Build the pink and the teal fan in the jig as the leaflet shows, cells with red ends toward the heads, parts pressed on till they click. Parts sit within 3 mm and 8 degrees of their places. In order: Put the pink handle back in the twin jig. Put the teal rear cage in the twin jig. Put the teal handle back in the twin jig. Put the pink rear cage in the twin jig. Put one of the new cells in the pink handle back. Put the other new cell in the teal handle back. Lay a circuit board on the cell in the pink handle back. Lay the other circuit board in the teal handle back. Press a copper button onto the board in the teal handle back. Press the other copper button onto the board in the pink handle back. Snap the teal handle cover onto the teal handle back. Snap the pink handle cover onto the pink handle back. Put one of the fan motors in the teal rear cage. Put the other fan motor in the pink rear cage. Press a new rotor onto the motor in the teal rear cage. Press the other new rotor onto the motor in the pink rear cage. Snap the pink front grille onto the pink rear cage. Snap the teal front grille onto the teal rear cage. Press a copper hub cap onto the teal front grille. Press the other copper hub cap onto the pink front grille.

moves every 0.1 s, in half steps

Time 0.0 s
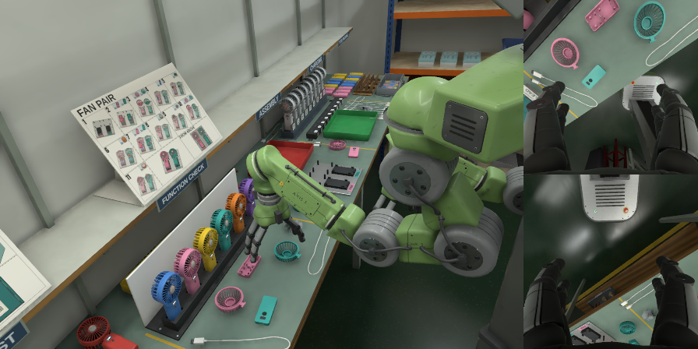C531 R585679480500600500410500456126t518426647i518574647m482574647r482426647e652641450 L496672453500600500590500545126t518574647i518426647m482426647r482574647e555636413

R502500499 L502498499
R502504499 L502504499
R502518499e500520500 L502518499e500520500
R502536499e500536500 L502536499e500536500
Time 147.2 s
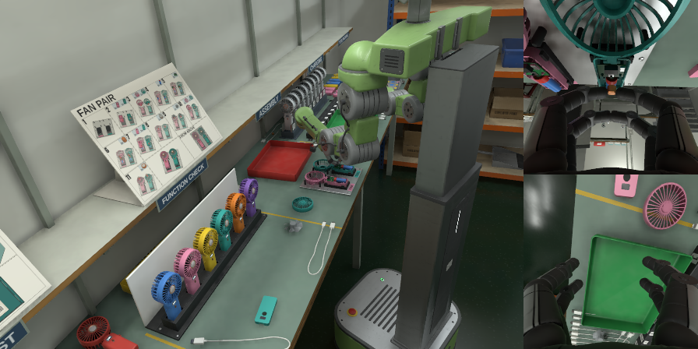C531 R608694703500600500401500517090t519447647i518554646m482553646r482447647e627651631 L572706619561573470543501590008t518513631i518489631m482494630r482507630e555653563

hold
hold
Re500502502 L501508494e500494500
L501518494502500499500
L499522494
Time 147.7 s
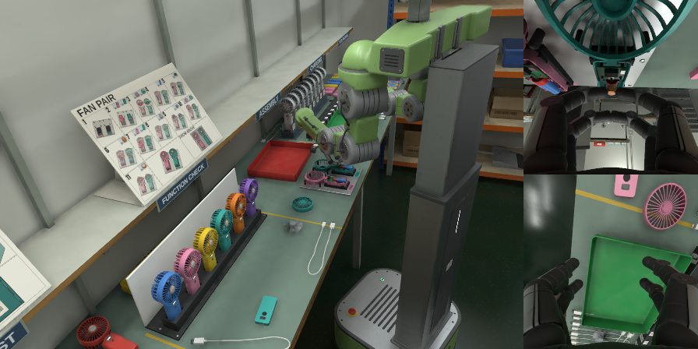C531 R608694703500600500401500517090t519447647i518554646m482553646r482447647e626651631 L572708619562573471543500590008t518513631i518489631m482494630r482507630e555653563

L499520496
hold
L500504498
hold
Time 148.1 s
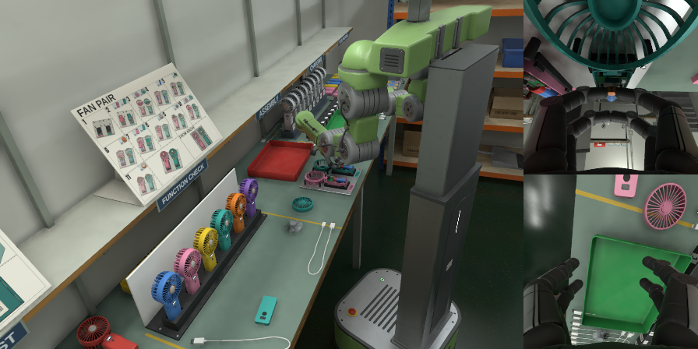C531 R608694703500600500401500517090t519447647i518554646m482553646r482447647e626651631 L572711618562573471543499590008t518513630i518488630m482494630r482507630e555655563

Lt500497499i500505498m500503499r500497499
Lt500498499i500504499
Lt500499500i500501500m500501500r500499500
L499500498t500501500i500499500m500499500r500501500
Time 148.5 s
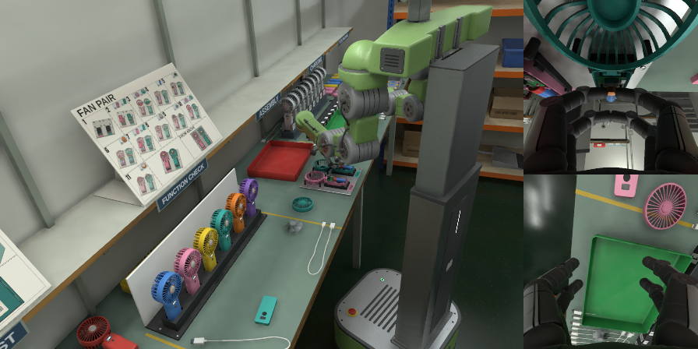C531 R608694703500600500401500517090t519447647i518554646m482553646r482447647e626651631 L572711619562573471543499590008t518512631i518488630m482494630r482507630e555655563

Lt500502500m500498500r500502500
L499498496t500503500i500498500m500498500r500502500
L499486496t500503500i500497500m500497500r500503500
L501472496501500504500t500495500i500499500m500503500r500498500
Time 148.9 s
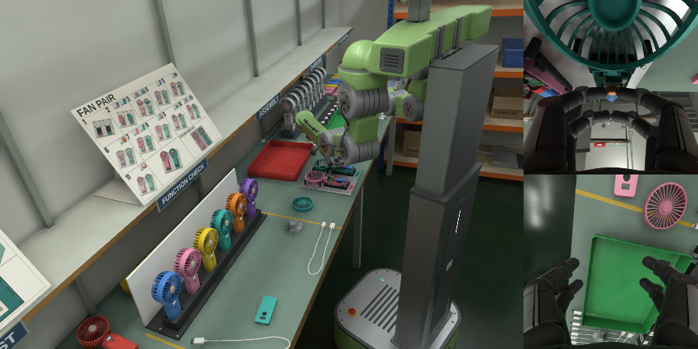C531 R608694704500600500401500517090t519447647i518554646m482553646r482447647e626651631 L572710618562573471543500590013t518515631i518486630m482492630r482509630e555654563

L503470497508500516500t500493500m500504500r500495500
L505480495515500530500r500495500
L505490495522500546500t500495500r500496500
Re500502502 L507498496524500555500t500496500e541522446
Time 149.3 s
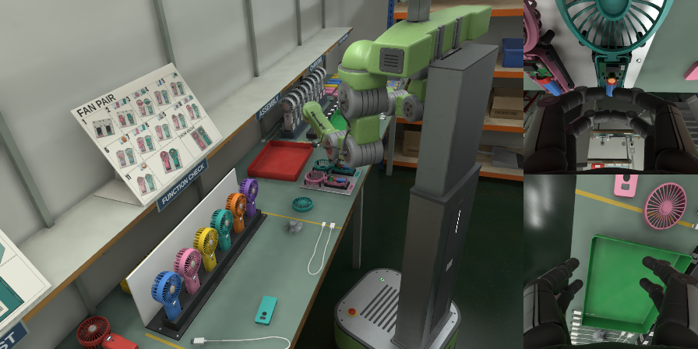C531 R608694703500600500401500517090t519447647i518554646m482553646r482447647e626651631 L572706618546586479543500590006t518508631i518486630m482494631r482507631e559656556

L505508495521500544500t500496500
L503514497513500526500t500499499i500503499m500505498r500496498
L499512498506500512500t500498498i500507498m500508496r500492496
L498504500t500498497i500508497m500509495r500491495
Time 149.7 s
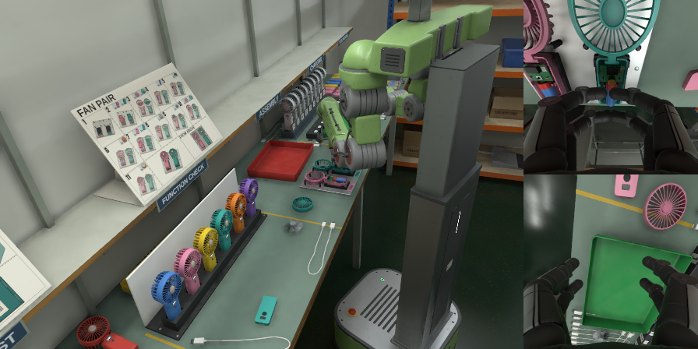C531 R608694703500600500401500517090t519447647i518554646m482553646r482447647e626651631 L572708618525596488543500590000t518505630i518489630m482494631r482506631e564660550

Lt500498498
Lm500508495r500492495
Lt500501501i500500501m500504498r500496498
hold
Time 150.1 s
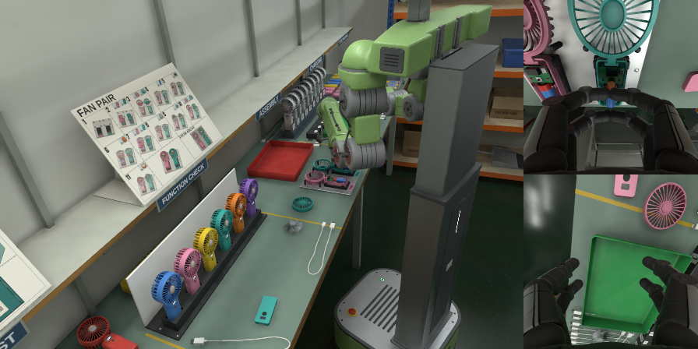C531 R608694703500600500401500517090t519447647i518554646m482553646r482447647e626651631 L572709619525596488543500590000t518505629i518492629m482494631r482506631e564660550

L501504496
L500512498t500498500i500501499m500505497r500495497
L501518496t500496498i500505497m500508495r500493495
L501522494500498500500t500496497i500506496m500508494r500492494
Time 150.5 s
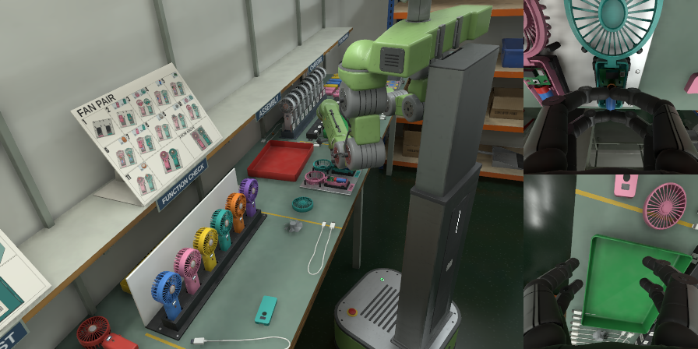C531 R608694703500600500401500517090t519447647i518554646m482553646r482447647e626651631 L572711618525596488543500590000t518504630i518491629m482494631r482506631e564661550

L504524493t500498499i500503498m500505496r500495496
L503528488t500498499i500505498m500508495r500492495
L503528486
Lm500509495r500491495
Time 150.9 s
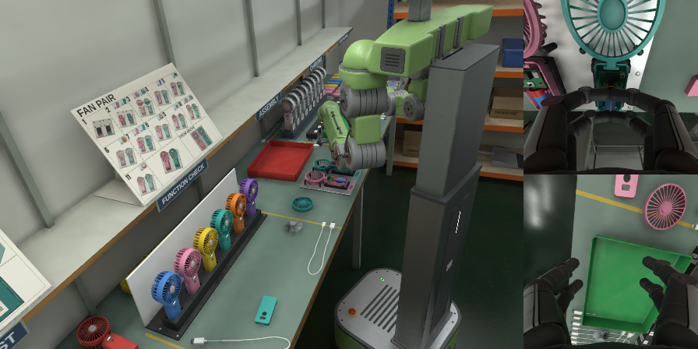C531 R608694703500600500401500517090t519447647i518554646m482553646r482447647e626651631 L572712619524597490542498591000t518504626i518492626m482494630r482506630e564662549

L503526488
hold
Lm500508495r500492495
Rt500505502i500497501m500498501r500502501 Lm500510495r500490495
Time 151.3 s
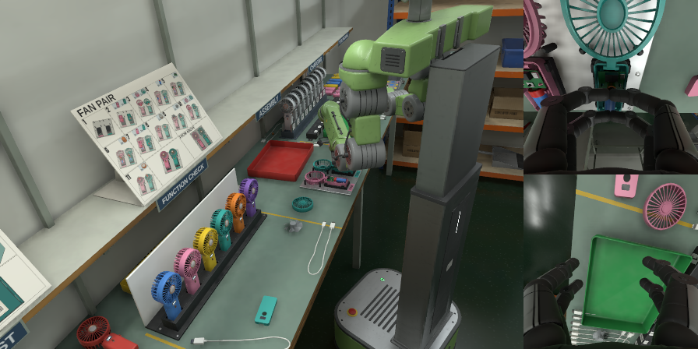C531 R608694703500600500401500517090t519447647i518554646m482553646r482447647e626651631 L572712619524597491542498591000t518504626i518491626m482494630r482506630e564662549

Rt500526506i500488506m500487506r500512506
Rt500551505i500476509m500472508r500528508
Rt500569493i500462508m500463508r500536508
Rt500569479i500466504m500469504r500531504
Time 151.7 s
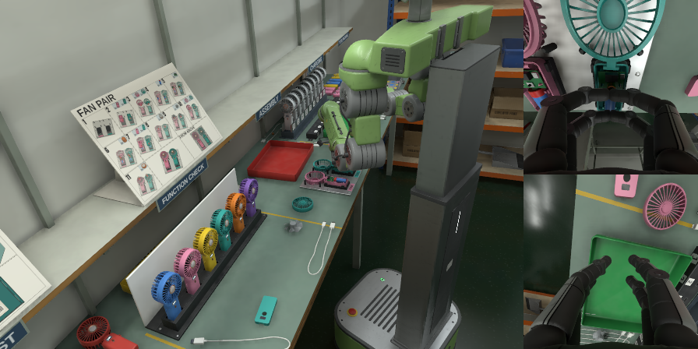C531 R608694703500600500401500517025t519494653i518535655m482533655r482467655e626651631 L572712619523597491542498591000t518504626i518491626m482494631r482506631e565662549

Rt500547478
Rm500492500r500509500
Rt499511492i500489499m500496499r500504499 Lm500509494r500491494
Rt495506495i500476491m500488491r500512491 Lm500508494r500492494
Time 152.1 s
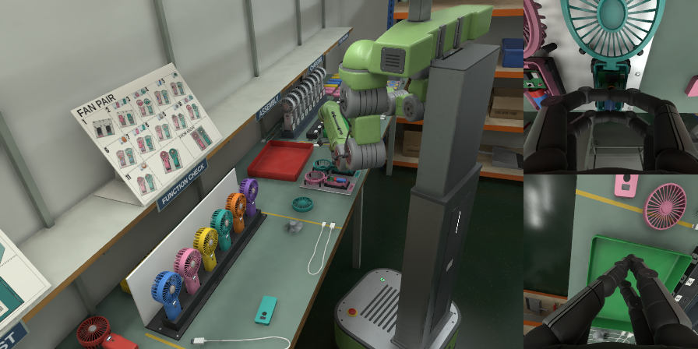C531 R608694703500600500401500517000t518522644i518531658m482513656r482487656e626651631 L572712619523597491542498591000t518504626i518491626m482494631r482506631e565662549

Rt488492500i500475475m500488476r500512476 Li500505501m500509494
Rt485479502i500481458m500496459r500504459
Rt487481501i500486457m500504460r500496460 Lm500508495
Rt495488501m500505475r500495475 Li500504501r500492495
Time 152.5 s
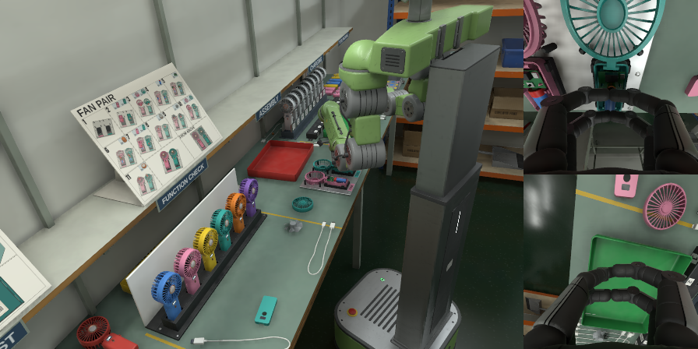C531 R608694703500600500401500517000t503503646i518510616m482508616r482492616e626651631 L572712619523597491542498591000t518504626i518491626m482494630r482506630e565662549

Rt496493500i500504491 Lt500498502m500507495r500493495
Ri500502497m500503497r500497497
Rt498497500i500500497m500501497r500499497
R502498499500498492500t500501499m500501497r500499497 L500518490t500499502i500503501m500505496r500495496
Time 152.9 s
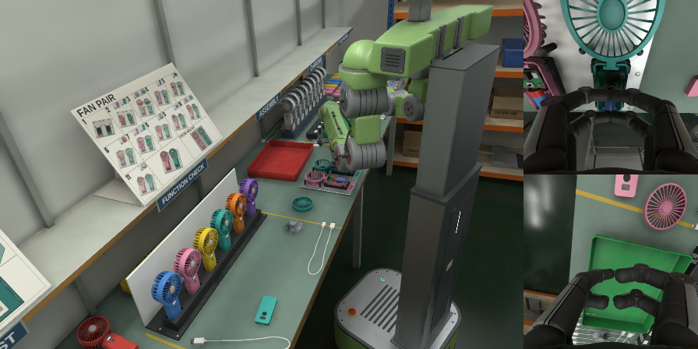C531 R608694703501600500401501517000t500498646i518512610m482511609r482489609e626651631 L572712619523597491542498591000t518504626i518491626m482494630r482506630e565662549

R511496498501494480500t500500501 L499504494t500503503i500500502m500499498r500501498
R521494499502490457500t500500501 L499494496t500507504i500497504m500492500r500508500
R535494498506484432500t500501500i500499499 L499484496t500509504i500495504m500490501r500510501
R548492499511482408500t500501500 L501466496500500498500i500496503r500508502
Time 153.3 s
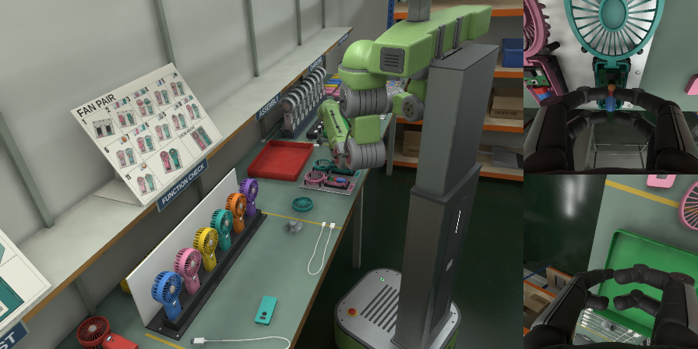C531 R613694704528596502404528510000t500499646i518512609m482511608r482489608e622648631 L572711619525596489542500591004t518510629i518489629m482489630r482511629e564661549

R556492499517482393500 L501448496502500500500m500496501r500503501
R558492499522484390500 L503446497504500501500t500501501m500500501
R555496501524488399500 L503458497504500501500m500501500r500499500
R547498501524492417500 L502474499t500499500m500502500
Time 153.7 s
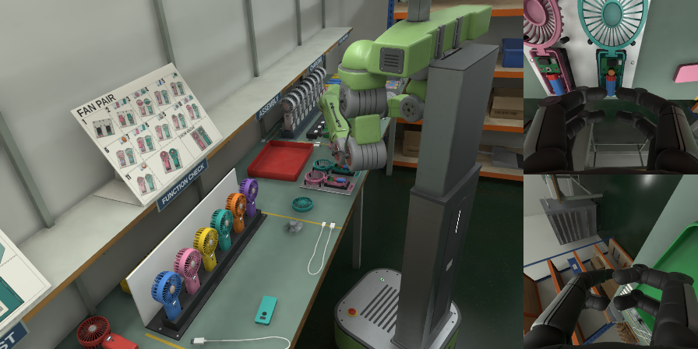C531 R627691705587546519452587511000t500500646i518511608m482511608r482489608e614651628 L572700618524597492542498591010t518513631i518487630m482485631r482514630e565656548

R533498501520494441500 Lr500499500
R518498500512496466500 Lr500499500
Lm500501500r500499500
Lr500499500
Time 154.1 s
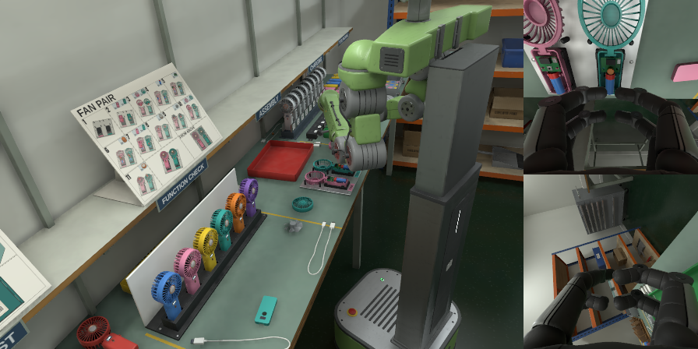C531 R631690706594525524471594517000t500500646i518511608m482511608r482489608e613655628 L572700619524597491542498591009t518512630i518487630m482487630r482514630e565656549

Li500501500m500501500r500498500
Lr500499500
hold
hold
B500498506
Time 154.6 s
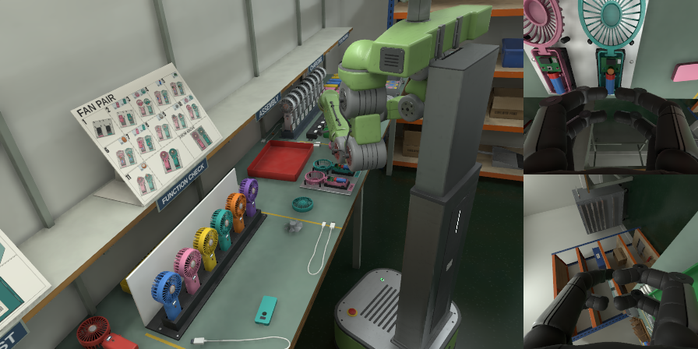C531 R631690705594525524470594517000t500500646i518511608m482511608r482489608e613655628 L572700619524597491542498591008t518512630i518488630m482488630r482512630e564656549

B500494515
B501489528
R502500499 B501484539
B501480550
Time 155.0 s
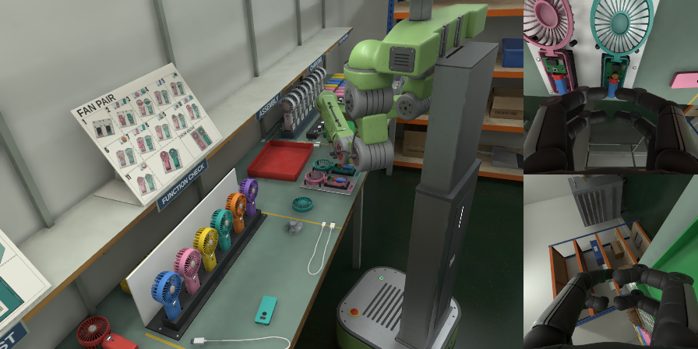C531 R619690709591525532469594514000t500500646i518511608m482511608r482489608e609655630 L569700618525597493534498594008t518512630i518488630m482488630r482512630e567656548

B501476558
B502473566
B502471573
B503469579
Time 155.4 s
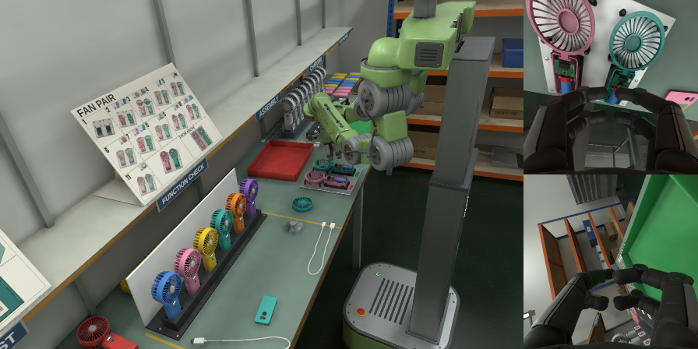C531 R594690716584525549467594508000t500500646i518511608m482511608r482489608e600655635 L562700616525597498515498599008t518512630i518488630m482488630r482512630e573656547

B503467582
B503467583
B503467583
B503468582
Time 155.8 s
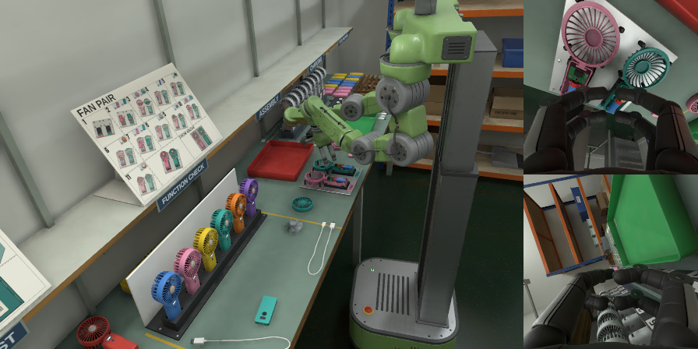C531 R562690716570525567466594500000t500500646i518511608m482511608r482489608e586655640 L554700612525597504492498600008t518512630i518488630m482488630r482512630e581656547

B502469578
B502471572
B502473566
B502477558
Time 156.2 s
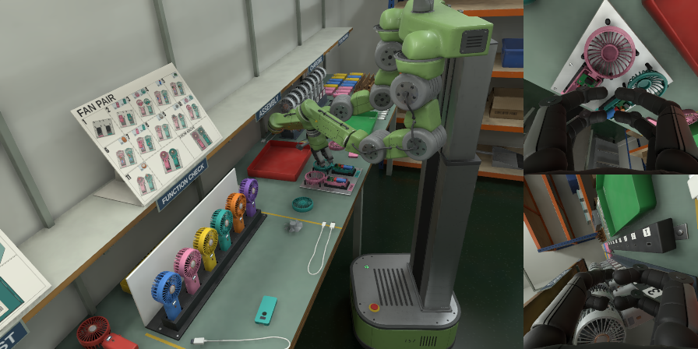C531 R535690711555525580467594493000t500500646i518511608m482511608r482489608e574655641 L549700607524597509472498596008t518512630i518488630m482488630r482512630e588656549

B501481549
B501485538
B500489527
B500494516
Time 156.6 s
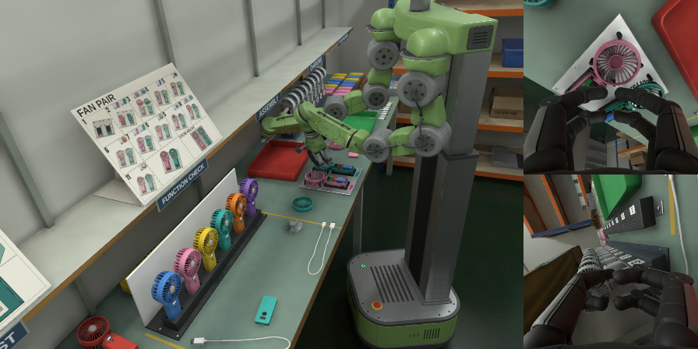C531 R523690707547525585468594490000t500500646i518511608m482511608r482489608e567655640 L546700604523597511463498593008t518512630i518488630m482488630r482512630e592656551

hold
hold
hold
hold
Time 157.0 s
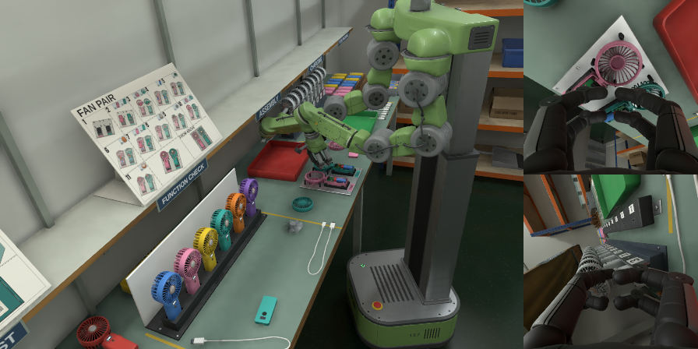C531 R521690706546525585468594490000t500500646i518511608m482511608r482489608e567655640 L546700604523597512462498592008t518512630i518488630m482488630r482512630e592656551

hold
R489502510498496501500
R473506520493492503500
R453512534487488503500
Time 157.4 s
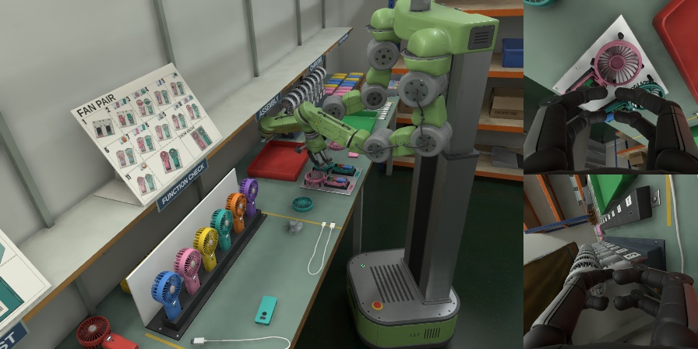C531 R519691708544527586467594487000t500500646i518511608m482511608r482489608e565655641 L546700604523597512462498592008t518512630i518488630m482488630r482512630e592656551

R438520545482484506500
R430524551480478506500
R432526554478476507500
R438532553474476506500
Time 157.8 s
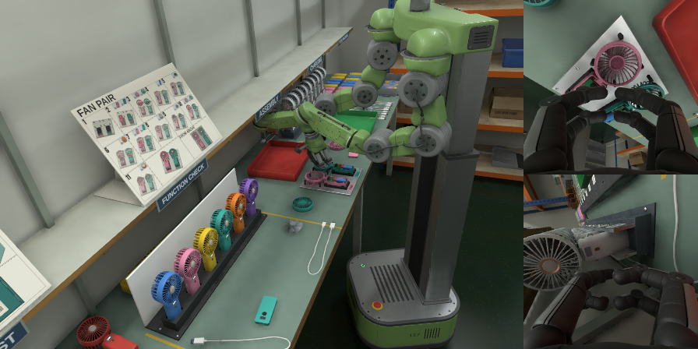C531 R503697720530542586467589468000t500500646i518511608m482511608r482489608e558653646 L546700604523597512462498592008t518512630i518488630m482488630r482512630e592656551

R448536554474478506500
R464544549474478506500
R480550543473480508500
R497546532476484507500
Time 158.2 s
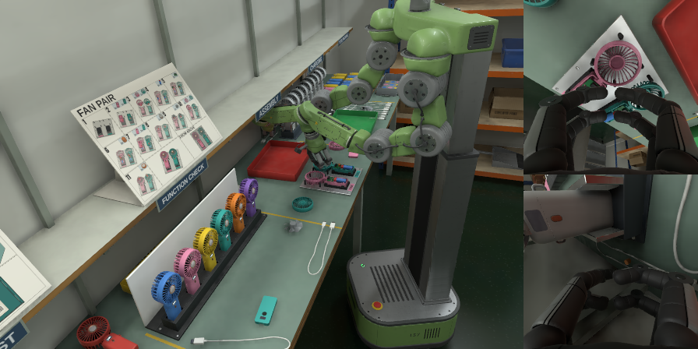C531 R496708729518558580469580449000t500500646i518511608m482511608r482489608e555651652 L546700604523597512462498592008t518512630i518488630m482488630r482512630e592656551

R506534520482488506500
R508520508489494504500
hold
hold
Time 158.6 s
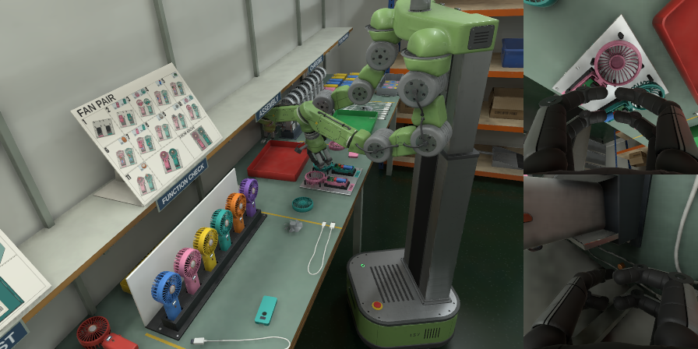C531 R497712731514563576470576442000t500500646i518511608m482511608r482489608e557653655 L546700604523597512462498592008t518512630i518488630m482488630r482512630e592656551

hold
R500506510496494501500
R497516522491486502500
R498524528487484503500
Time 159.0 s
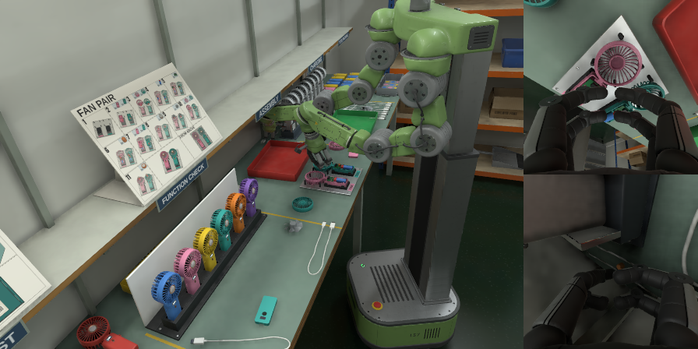C531 R496714733510566575472574439000t500500646i518511608m482511608r482489608e558653656 L546700604523597512462498592008t518512630i518488630m482488630r482512630e592656551

R496524526487484503500
R498520516491490502500
R501516504
R500508498
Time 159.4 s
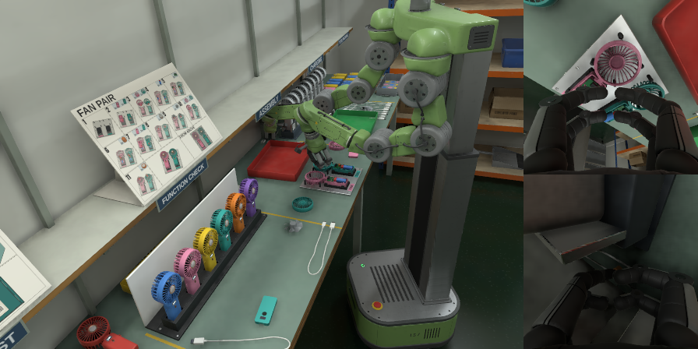C531 R495719737504570571476570432000t500500647i518511608m482511608r482489608e559653659 L546700604523597512462498592008t518512630i518488630m482488630r482512630e592656551

hold
hold
hold
R502500499487502503500
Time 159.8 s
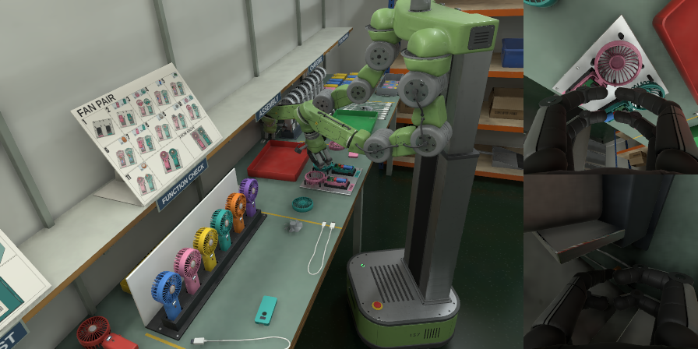C531 R495719737504571571476569432000t500499647i518511608m482511608r482489608e559653659 L546700604523597512462498592008t518512630i518488630m482488630r482512630e592656551

R502498499476504507500t501502500
R501496494478504507500
R498498489486504507500
R495500485488504507500
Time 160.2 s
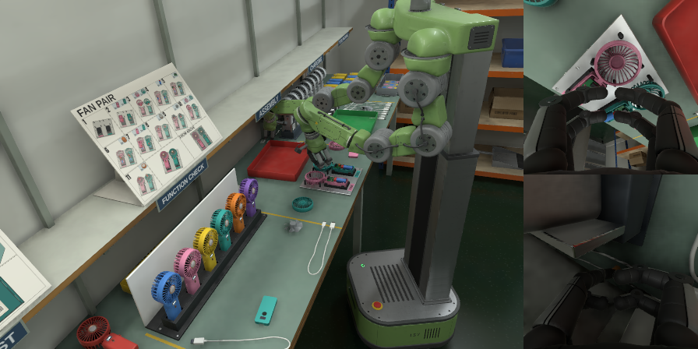C531 R495719736502579561471559425000t500499647i518511608m482511608r482489608e559651661 L546700604523597512462498592008t518512630i518488630m482488630r482512630e592656551

R494500482488506509500t501503499
R494500480488506509500
R493500478490508508500t501504499
R493500476492510506500
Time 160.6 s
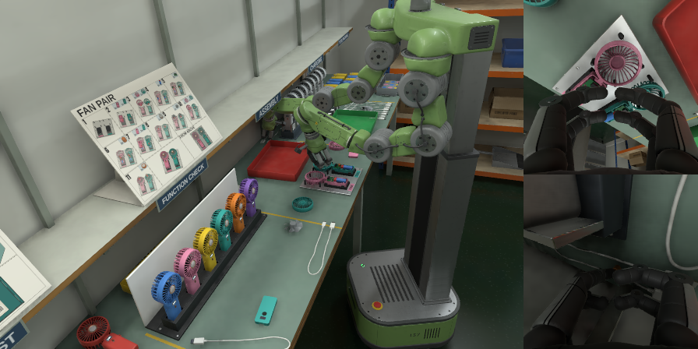C531 R492718732500584554464550422000t500500647i518511608m482511608r482489608e559651661 L546700604523597512462498592008t518512630i518488630m482488630r482512630e592656551

R491500475495514505500
R490500473495514503500t500503499
R490502473497514503500
R492502473499512504500t500502499
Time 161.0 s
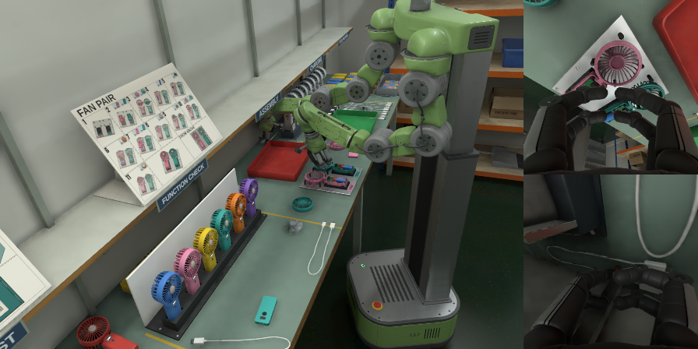C531 R490718728502585552456547424000t500501647i518511608m482511608r482489608e557649660 L546700604523597512462498592008t518512630i518488630m482488630r482512630e592656551

R491500475499510504500
R493500478
R496502483t501501500
R500502490502502500500
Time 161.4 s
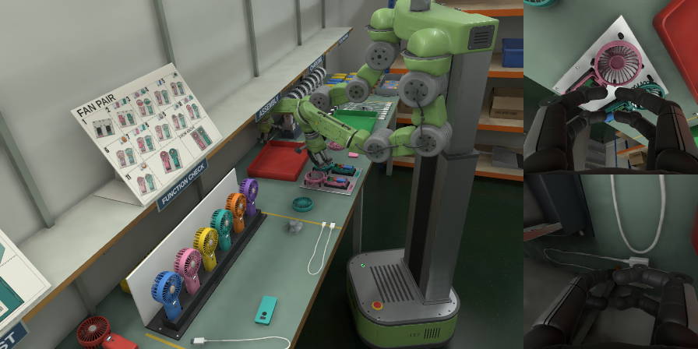C531 R488718723503586552452546426000t500501646i518511608m482511608r482489608e555649659 L546700604523597512462498592008t518512630i518488630m482488630r482512630e592656551

hold
R503502497500500500500t501500500
hold
R502500499
Re496492501
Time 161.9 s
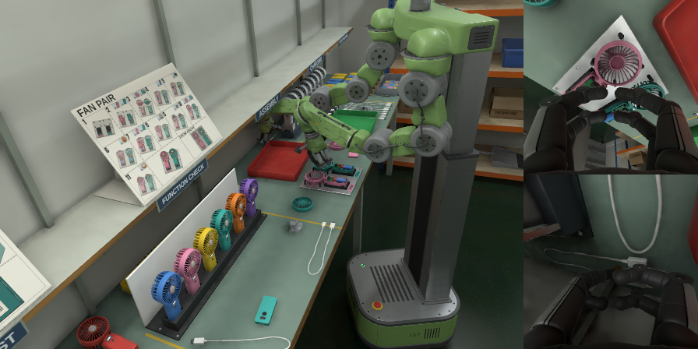C531 R488718723503585552451546426000t500500646i518511608m482511608r482489608e555649658 L546700604523597512462498592008t518512630i518488630m482488630r482512630e592656551

R503500495
R502500490
R503502488502502500500
R501502486t501500501
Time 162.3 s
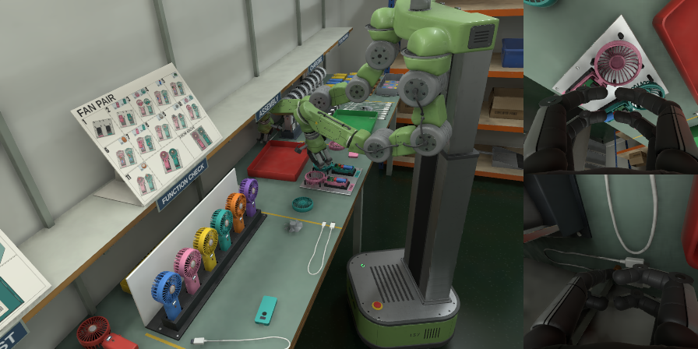C531 R488718722503585552451547426000t500500646i518511608m482511608r482489608e555649658 L546700604523597512462498592008t518512630i518488630m482488630r482512630e592655551

R500500484504502499500
R497500479
R493502476
R492502473502500499500t501502499
